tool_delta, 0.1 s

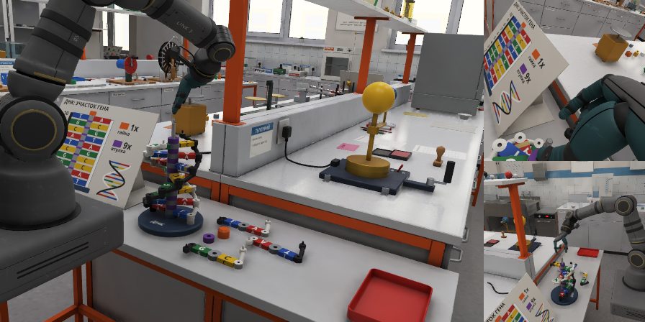R -157 168 1048, -42 91 -7, -16 0 99, 24, tips 13 14 104, 13 65 106, 6 36 62. Base. Camera 487, 2 27 96, 100 -7 0

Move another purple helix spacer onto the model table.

R489499522500500499501t500500500i500500500m500500500 B500500500
